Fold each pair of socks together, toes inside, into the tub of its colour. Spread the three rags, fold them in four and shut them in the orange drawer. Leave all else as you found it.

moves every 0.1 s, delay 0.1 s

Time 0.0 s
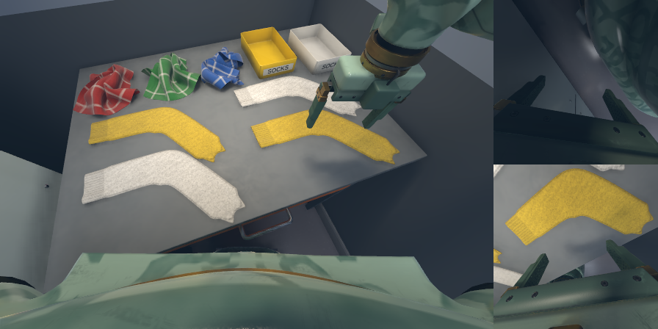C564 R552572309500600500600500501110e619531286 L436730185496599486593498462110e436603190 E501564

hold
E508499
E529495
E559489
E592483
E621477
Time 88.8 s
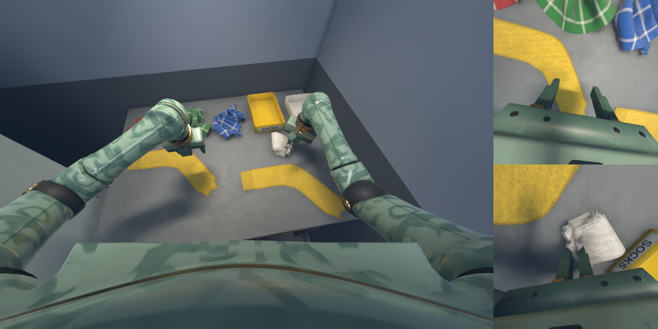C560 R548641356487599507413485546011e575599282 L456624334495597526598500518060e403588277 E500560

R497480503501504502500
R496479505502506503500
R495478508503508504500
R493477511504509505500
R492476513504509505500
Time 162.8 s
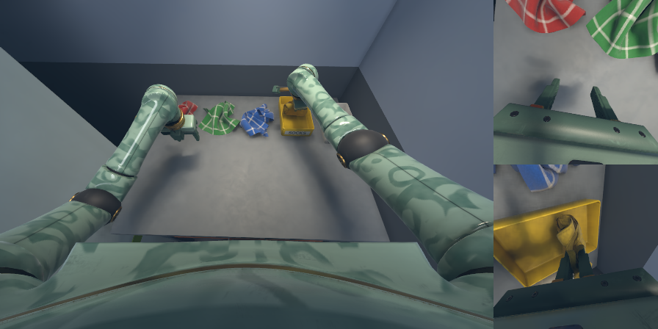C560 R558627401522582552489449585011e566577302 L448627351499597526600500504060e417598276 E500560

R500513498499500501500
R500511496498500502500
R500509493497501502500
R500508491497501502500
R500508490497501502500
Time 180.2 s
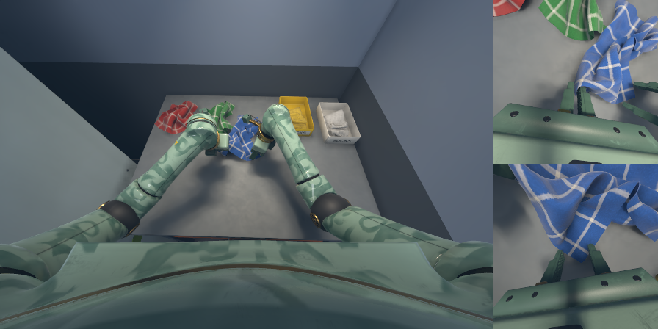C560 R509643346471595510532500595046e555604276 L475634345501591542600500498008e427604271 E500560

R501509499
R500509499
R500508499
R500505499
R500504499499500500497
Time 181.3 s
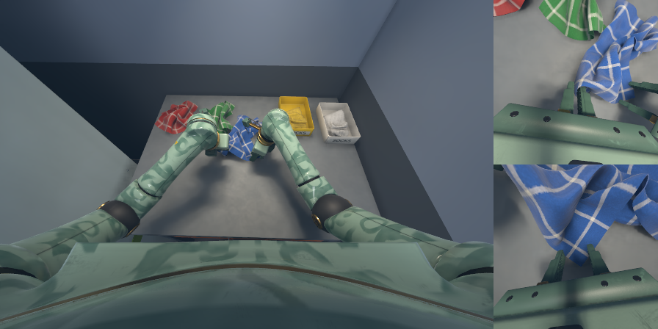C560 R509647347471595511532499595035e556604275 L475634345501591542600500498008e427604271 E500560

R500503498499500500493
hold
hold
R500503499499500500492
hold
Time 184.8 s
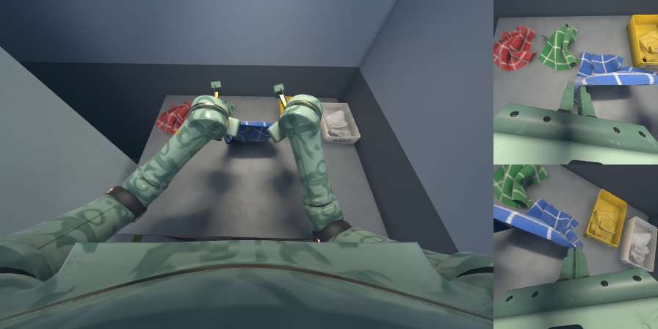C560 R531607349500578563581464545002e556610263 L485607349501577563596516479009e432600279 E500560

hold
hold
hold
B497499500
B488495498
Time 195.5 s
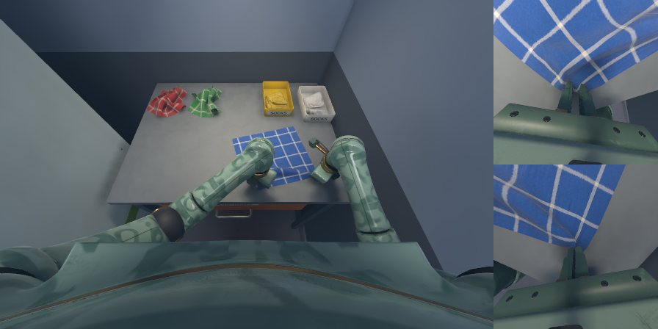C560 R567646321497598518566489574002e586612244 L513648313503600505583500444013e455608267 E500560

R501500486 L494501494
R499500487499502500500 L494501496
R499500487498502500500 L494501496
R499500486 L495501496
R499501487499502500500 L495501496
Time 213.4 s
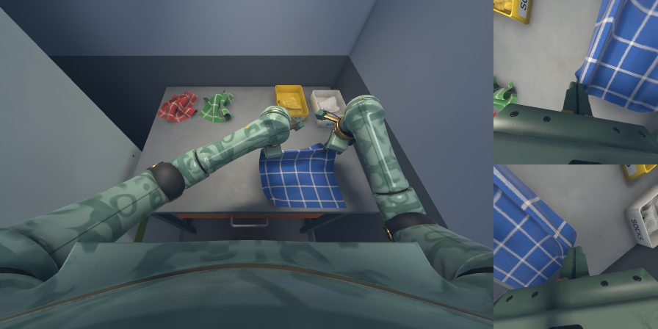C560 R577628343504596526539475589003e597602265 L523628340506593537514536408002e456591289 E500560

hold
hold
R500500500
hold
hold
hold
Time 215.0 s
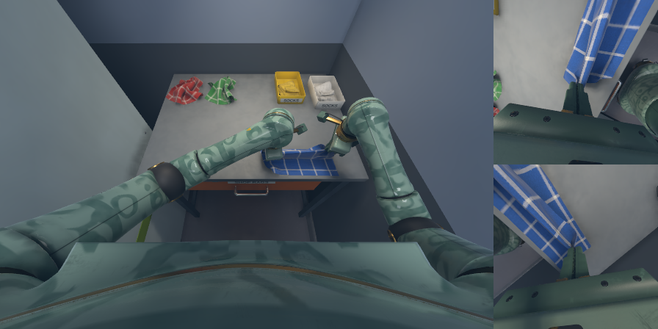C560 R578627342504596528536473589003e599603265 L524627339505593538509537408002e457591291 E500560

hold
hold
hold
hold
hold
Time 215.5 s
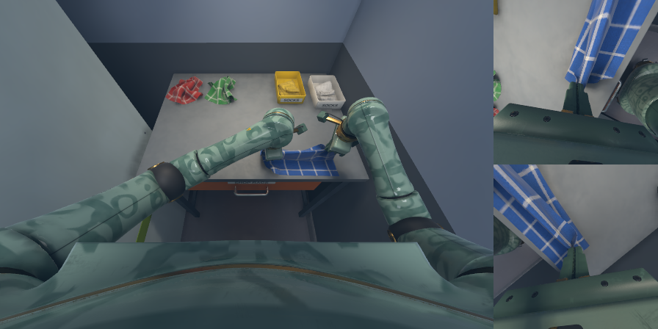C560 R578627342504596528536473589003e599603263 L524627339505593537509537407002e457591290 E500560

hold
hold
hold
hold
hold
Re489506499
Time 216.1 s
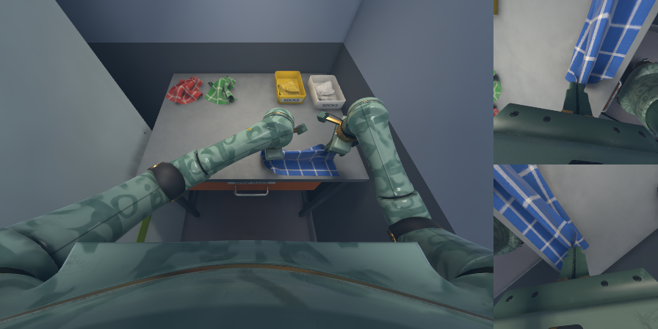C560 R578627342504596527536473589003e599602263 L524628339505593537509537407002e457591289 E500560

Re477511498
Re471513498
Re477509499
R500500499
hold
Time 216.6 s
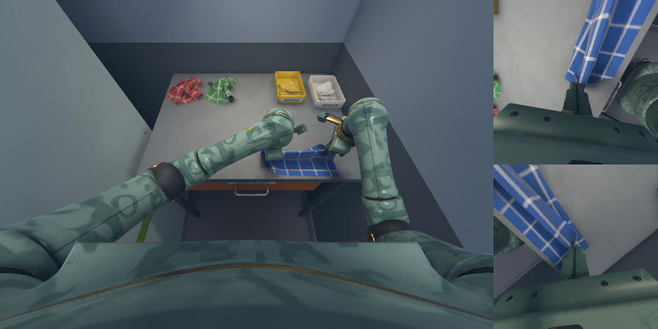C560 R578628342503596528536473589003e589607262 L524628339505593537509537407002e457591289 E500560

hold
hold
R501498503502494499500 L500498503502505502500
R501497506503487498500 L500496506503509503500
R502497508504484497500 L500495508504511503500
R502497508504484497500 L500496508504511503500
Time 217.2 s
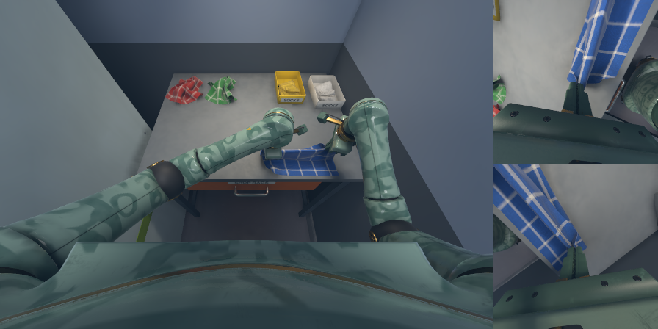C560 R578627343503595530528470591003e591606262 L524627340505592539502539408002e456590290 E500560

R502496508504484498500 L500496508504511504500
R501496508504485498500 L501495507504511504500
R501496508505484498500e508498499 L501495507504511504500
R502496507505484497500 L500495508504512504500
R502496507504484497500 L500496508504512504500
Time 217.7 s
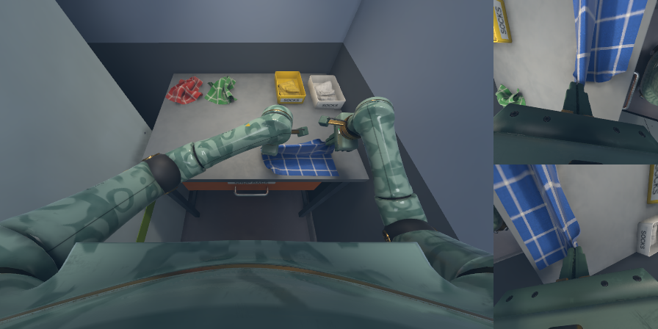C560 R578625347497593537499463593003e597604262 L524625344507589544481545412002e454587293 E500560

R501496507504484497500 L500495508505511503500
R501497507504485498500 L500495508505511503500
R502497507504485498500 L500496507504511504500
R502496508505484498500 L501496507504511504500
R501496508505484497500 L501495508504511504500
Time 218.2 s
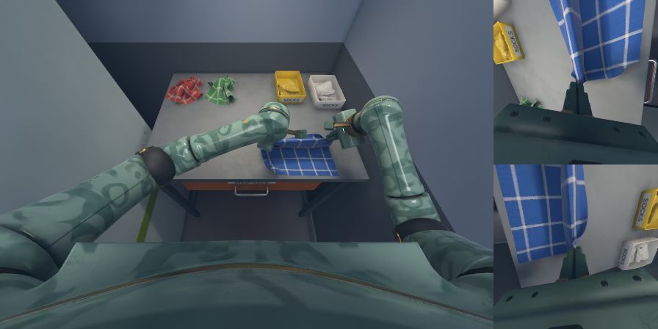C560 R579624351490590543472456585003e602601262 L525622349511586549460549422002e452584296 E500560

R501496507504485497500e503497501 L500495507504511504500
R501497506504485497500 L500496507504511504500
R501497507504484498500 L500495507504511503500
R502497506504484498500 L500496507504511503500
R502496506504484497500 L500495507504511504500
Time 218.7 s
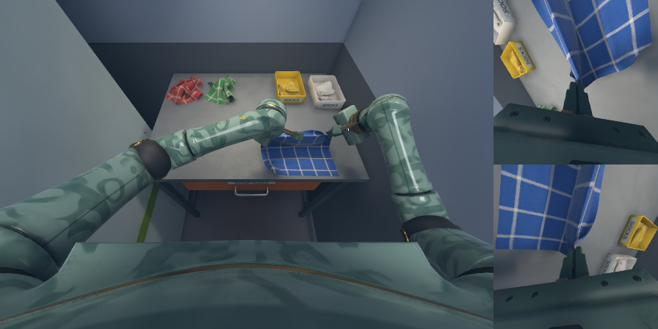C560 R580622355481587546447452570003e604599263 L525620353515584553443551436002e449581298 E500560

R502496506504486497500 L500496507504511504500
R500497504503491499500 L501497504502507502500
hold
hold
hold
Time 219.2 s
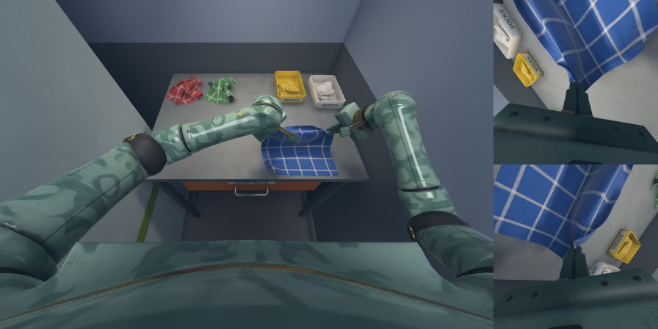C560 R580621358475585546433450555002e606597264 L525619356519582554432551447002e447579300 E500560

hold
R501503489 L501503488
R502507479e504506479 L501507476
R502509475e504507476 L501510472
R501510476e504506476 L501511474
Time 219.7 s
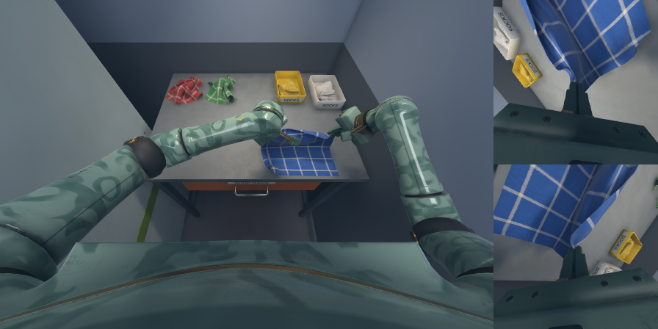C560 R581623353475585546433450555002e607598260 L526620351519582554432551447002e446581298 E500560

R501512478e503505477 L501514477
R502513480 L502515479
R502516481 L502517480
R502519480 L502520479
R502525478 L502527477
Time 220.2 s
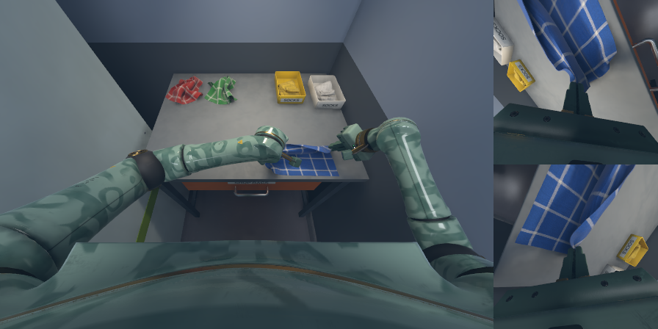C560 R582629342475585547433450555002e609601248 L527628339519582554432551447002e446587294 E500560

R502530478e493508473 L502533476
R501527484 L502528482
R500519491 L501520489
R501512496500500499500 L500513494
R501508497 L500508497
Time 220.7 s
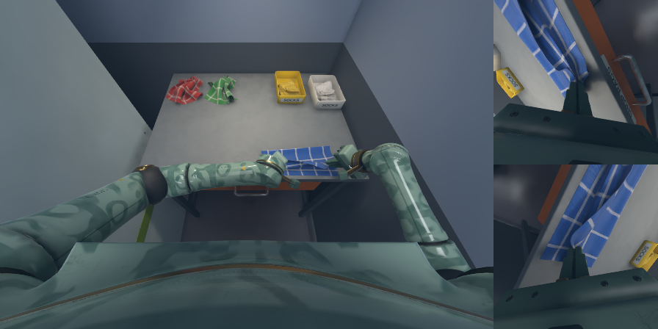C560 R583642334475585547433450555002e607604236 L528642329519582554432551447002e446594288 E500560

R500504498 L500504499
hold
hold
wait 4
L499500500
hold
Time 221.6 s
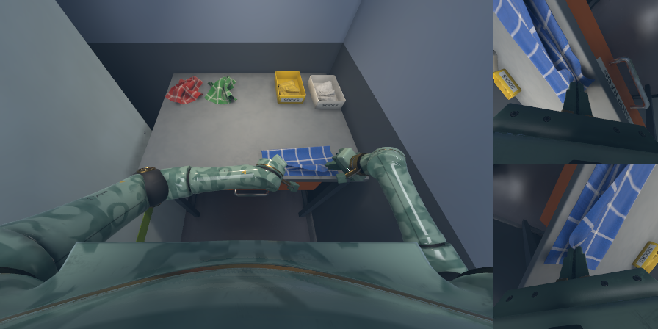C560 R583644333475585546433450555002e606604235 L528644329519582554432551447002e446594287 E500560

hold
hold
Re493504500
Re482510500
Re475513500
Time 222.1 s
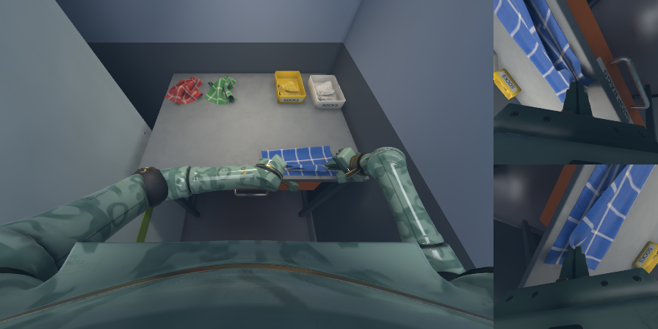C560 R583644333475585546433450555002e605605235 L528644329519582554432551447002e446595287 E500560

R500500499e473513501
Re481509501
hold
hold
hold
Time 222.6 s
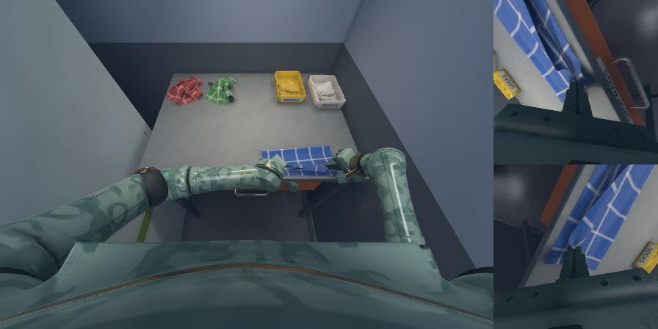C560 R583644333475585547433450555002e595610235 L528644329519582554432551447002e446595287 E500560

R501500497 L499500493
R501501495 L498501487
R502501494 L498501487
R502500494499499500508 L497500490500500500510
R503500495497500500500 L497501494495500501508
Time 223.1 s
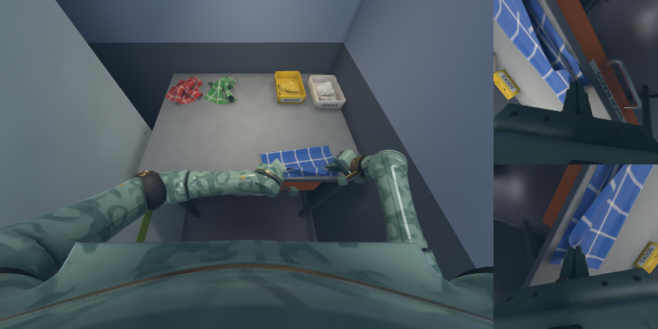C560 R583645331475585546433450555007e596610234 L527645324519582554432551447002e445596286 E500560

R503499495495500499510 L497501495490500501510
R502499496494501498500 L497499496488499501500
R502498496494501498510 L496498496487499501519e500493507
R503498496494500498500 L496499496487499501500
R504499494494500497500 L495499496488499501500
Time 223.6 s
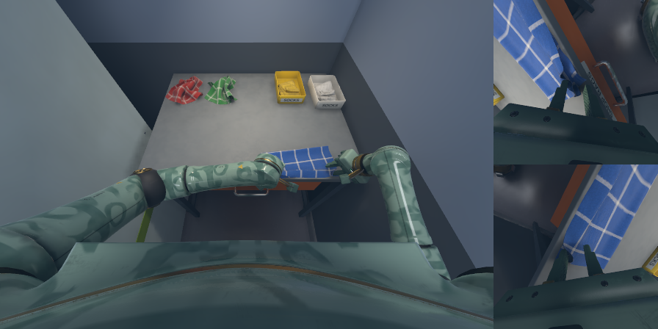C560 R585645329478590539432457560031e598609236 L525645322518591538432539438030e445595287 E500560

R506499491495502497500 L492500493490500502500
R509499488495503496500e503499498 L489500491491500503500
R510500485495502496500e503499495 L487501488493499504500
R511501483495502496500 L486501486493499504500
R510500485495503495500 L489501487493499504500
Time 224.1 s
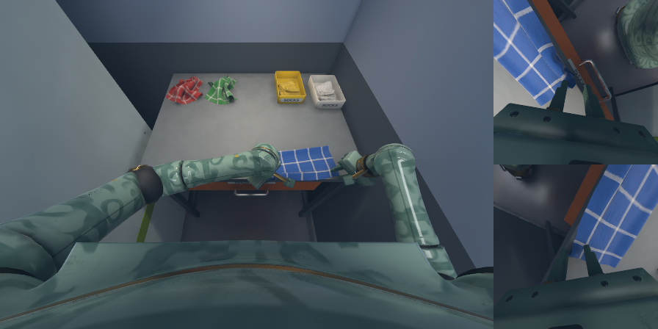C560 R589645323485594530432468565031e601607235 L520645317513597523431525432030e443594288 E500560

R508498489495503495500 L492500490493499504500
R502494495497505497500 L495494495
R496487500499507499500 L498486498
R490478503500508499500 L499476500
R488472506500508499500e498501515 L500471500
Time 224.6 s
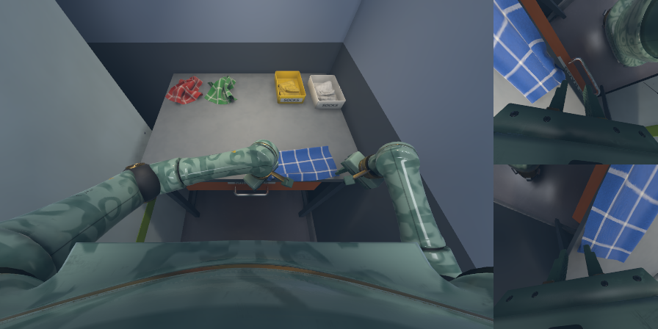C560 R590641319492596526436475573031e603606235 L517641314509598516431517430030e442593289 E500560

R492481505500505499500 L500480500
R497493502500502500500
hold
hold
R486500499500506502500 L496499504499501500500
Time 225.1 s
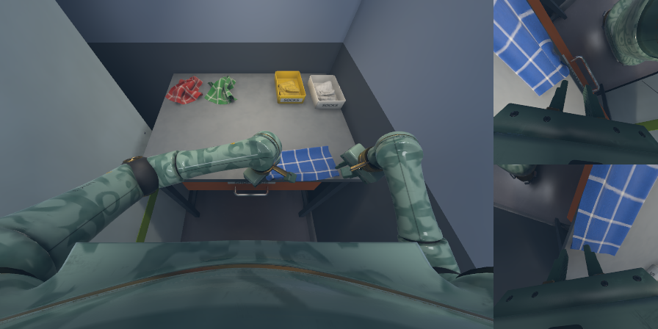C560 R588635321495596527441476577031e602607239 L517635314509598516431517430030e442590292 E500560

R473500499499513505503 L491499507498502501503
R468499500498516506500e478510507 L488499509498502501500
R468499500498516506500 L489500509498502501503
R468500499498517505500 L490500509498502501500
R469500499499516505503 L490499509499502501500
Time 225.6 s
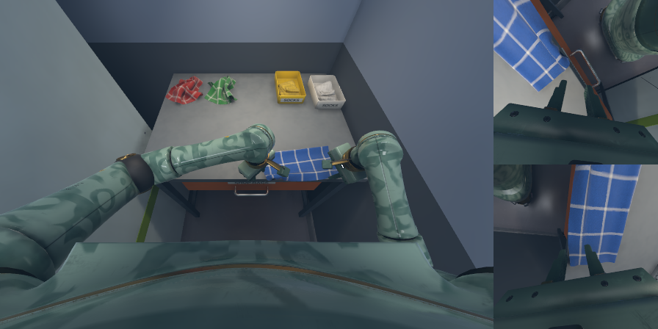C560 R574635321493596525463474589034e594610241 L513635318508599512428514432034e439588293 E500560

R469499499499516506500e473508504 L490499509499503501500
R468499499498516506500e470508504 L489499509498503501503
R469499499498516506500e470507504 L489499509498502501500
R468500500498516506503e469506503 L489499509498502500500
R469500500499516506500 L490500509498502500500
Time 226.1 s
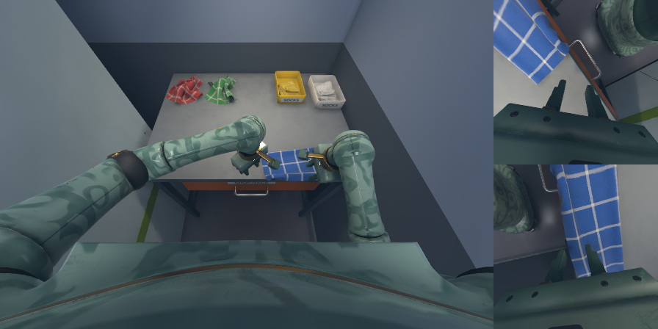C560 R557634320490596524494475597040e580614243 L507634322506599509425511434037e436586294 E500560

R468499499499516506500 L490500509498502501503
R469499499498516506500 L490499509499502501500
R469500499498516505503 L490499509499502501500
R468500499498516505500 L489499509498502501500
R469499499499516506500 L489499509498503501503
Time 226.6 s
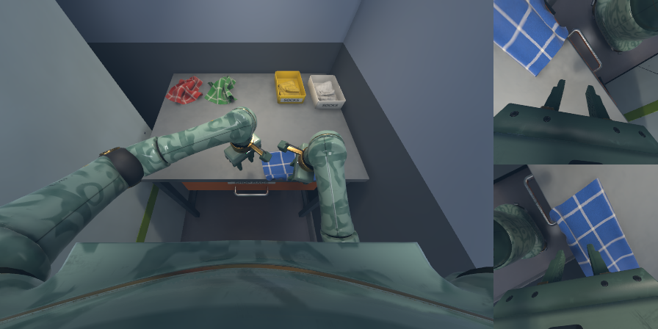C560 R541634320487596525525479594043e564616244 L502634327506600505423508437040e433585295 E500560

R469499500499516506500e484499501 L490499509499503501500
R469499500499516506503e495499505 L490499509499502501500
R469499500498516506500e500499507 L489500509498502501500
R470500499498516506500e496498506 L489500509498502501503
R469499500499516506500e495498506 L490499509498502501500
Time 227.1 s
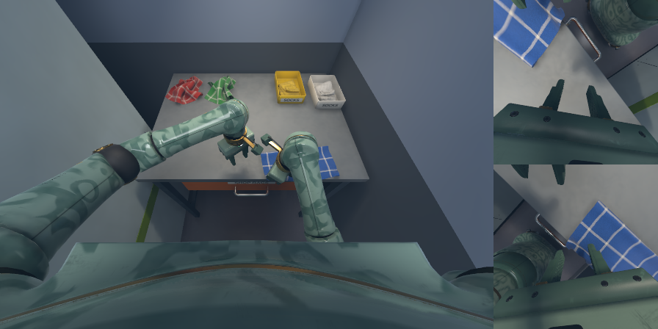C560 R524634320484595525554487583046e556615245 L496634332504600502420504441046e431583296 E500560

R469499500499516506503e497498508 L490499508498502501500
R469499500499516506500e499498511 L490499509499502501500
R469499500498516506500e499498512 L490499509499502501504
R469499500498515506500e498497513 L490499509498502501500
R471499500499515506500e498497513 L490499508498502501500
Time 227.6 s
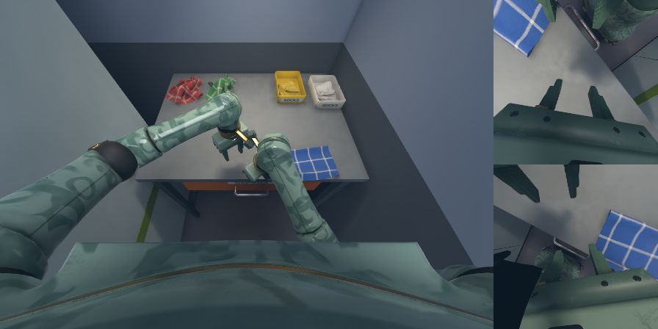C560 R508634319482595527577496564049e554614249 L491634337502600498417501444050e430581297 E500560

R482499499499510504500e499498508 L493500505499502500500
R493499499e500500503 L497500502500501500500
Re501500500
hold
hold
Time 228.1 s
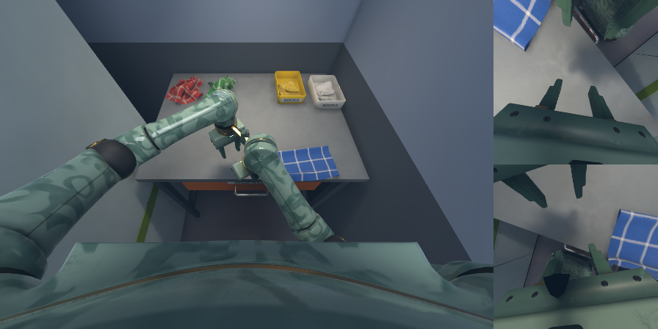C560 R501633319481594528584500555049e554613253 L488634339502600497416500445050e429581297 E500560

R500500500e507500504
Re511500508
hold
hold
L500499499
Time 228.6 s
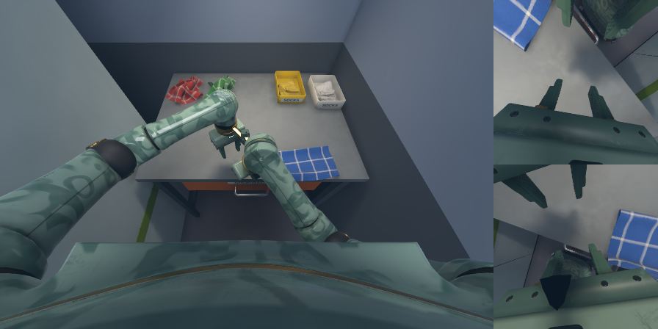C560 R501633319481594528584500555049e556613255 L488634339502600497416500445050e429581297 E500560

hold
hold
hold
B501500496
B505498484
B509496468
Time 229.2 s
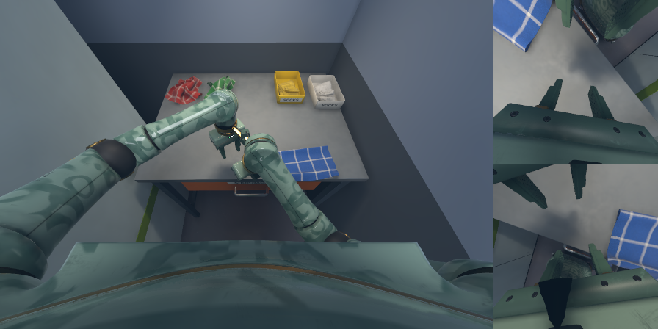C560 R501633319481594528584500555049e556613256 L488634339502600497416500445050e429581297 E500560

B513494453
B516493442
B519492433
B521491428
B521490427
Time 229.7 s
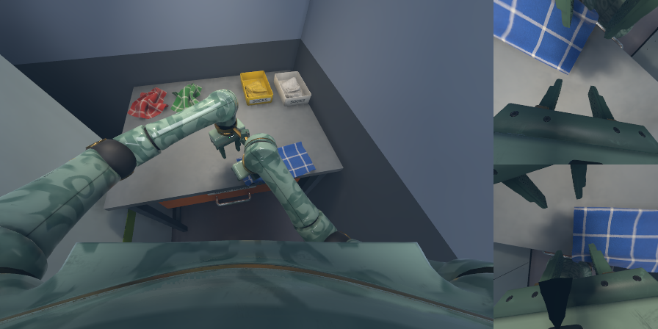C560 R501633319481594528584500555049e555613256 L488634339502600497416500445050e427581294 E500560

B520491430
B518492436
B515494447
B511495460
B507497476
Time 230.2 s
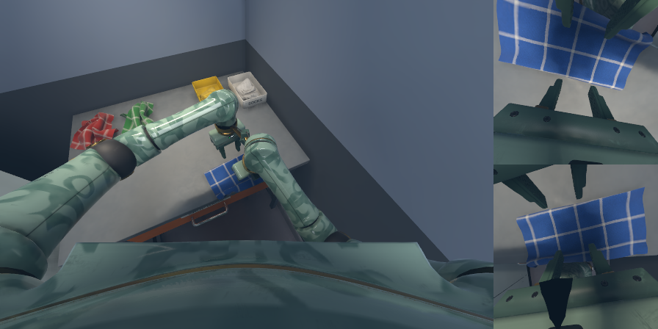C560 R501633319481594528583501555049e555613255 L488634339502600497416500445050e428580295 E500560

R500499499501500500500
hold
hold
R500500499
hold
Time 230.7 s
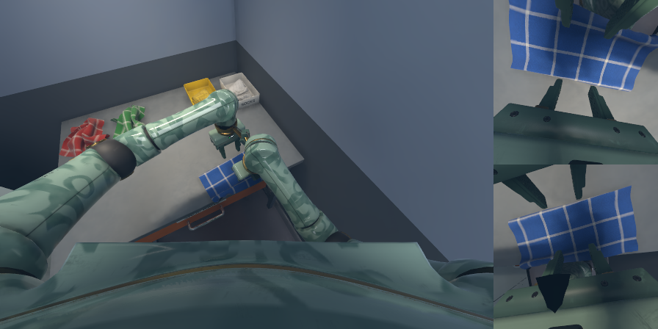C560 R501633319481594528584500555049e557613255 L488634339502600497416500445050e429581298 E500560

hold
hold
R498518499500500500504 L499520499
R496535498 L498537498
R497533499 L498535498
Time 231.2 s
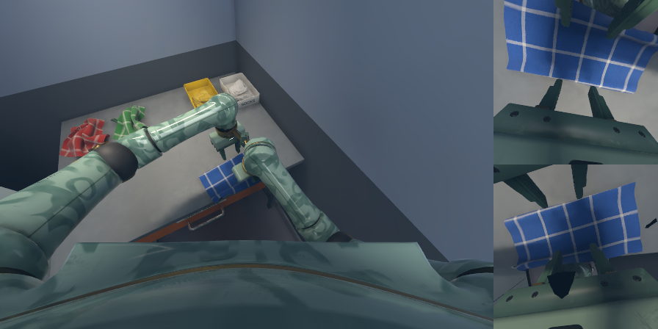C560 R501639319481594528584500555053e558613255 L488639339502600497416500445050e430582297 E500560

R499521499 L499521499
R500511499 L500511499
R500507499 L500507499
hold
hold
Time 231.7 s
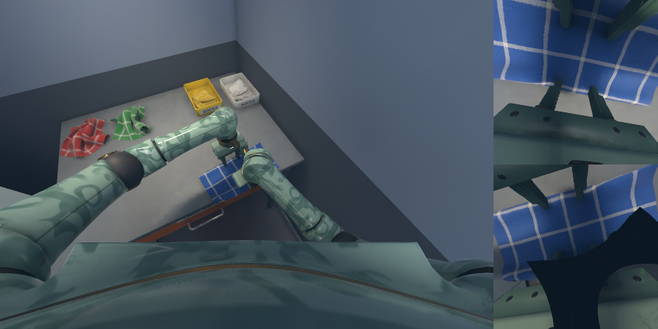C560 R500647319481594529584500555052e562613255 L488648339502600497416500445050e431587294 E500560

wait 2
L500502500
R500503500500500500490 L500502500500500500492
R500503500500500500490
R501503500500500499490
hold
R501503500500500499509
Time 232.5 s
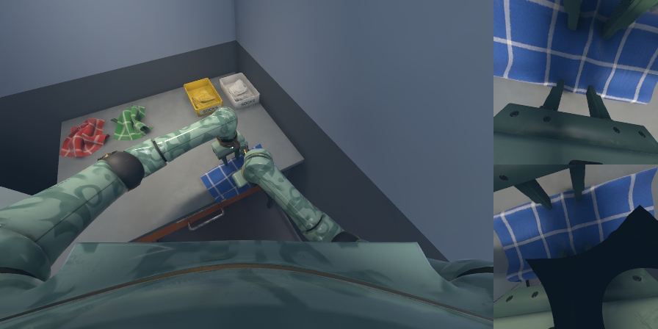C560 R500647319481594529583500555035e562613255 L488648339502600497416500445043e432587294 E500560

hold
R500503500500500500490 L499503500500500500493
R500503500500500500490
hold
R501503500500500499503
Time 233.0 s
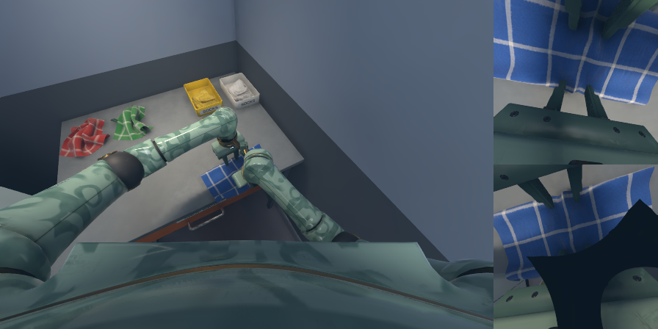C560 R500647319480594529583500555034e563613255 L488648339502600497416500445036e432587294 E500560

R501503500500500499494 L500502500500500500492
hold
hold
hold
R501503500499501500492 L499503500500500500492
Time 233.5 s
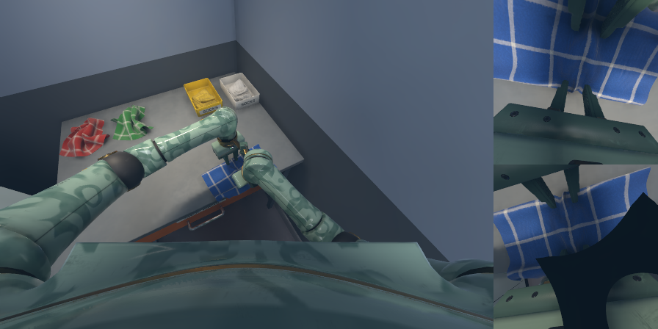C560 R500647319481594529583500555029e563613255 L488648339502600498416500445028e432587294 E500560

hold
R501503500500500499500
R501503500500500499491 L499503500499500500492
hold
R501503500499500500493 L500503500500500500493
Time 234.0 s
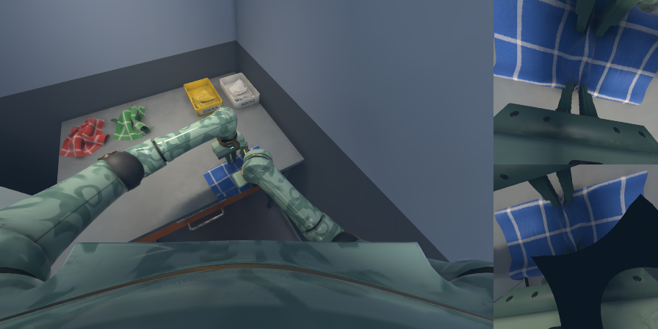C560 R500647319481594529584500555013e562613255 L488648339502600497416500445013e432587294 E500560

R501503500499500500493 L500503500500500501493
R500503500500500499500
hold
hold
hold
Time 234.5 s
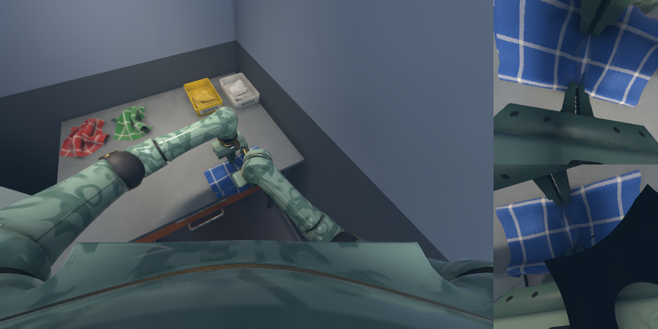C560 R500647319481594529583500555005e562613255 L488648339502600497416500445004e432586294 E500560

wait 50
Re509498508
Re521494521
Re528489530
R500502501e528485534
R500502501499500501500e526481535
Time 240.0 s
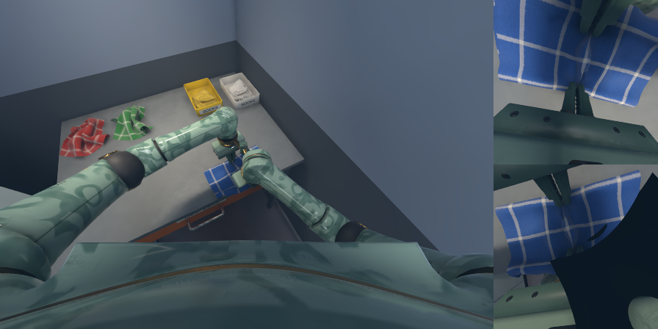C560 R500647319481594529584499555005e569611263 L488648339502600497416500445004e432586294 E500560

Re523478535
R500502500e520475535
R500500500e514477531 L499500500
R500492501e508483521 L499491500
R500483501 L499481501500499500495
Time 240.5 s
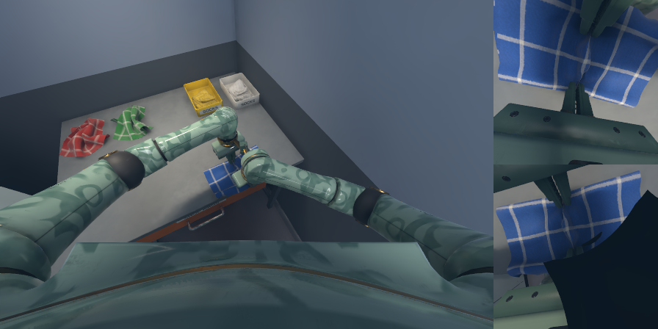C560 R500647319481594529584500555004e579600280 L488648339502600497416500445003e432586294 E500560

R499476501500500500495 L499474502
R499471503 L499471502
R498467505 L499466504
R499464506 L499463506
R500462506 L500462507500500500500
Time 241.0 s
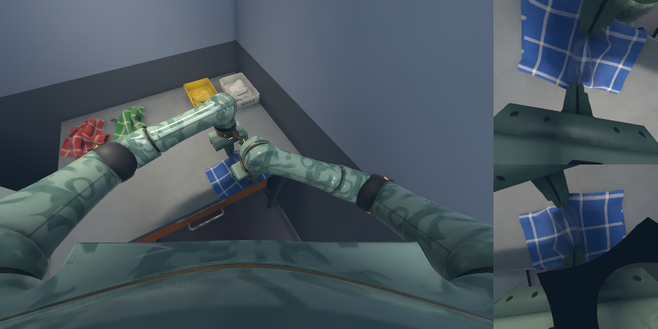C560 R500634320481594529584500555002e580595286 L487634340502600497417500445002e429581297 E500560

R501461508501500499500 L502461508501500499500
R505462511502500496500 L506463511502500496500
R510464515504500493500 L510465514504500493500
R500500500500500500500 L499508497499500501500
R500498499
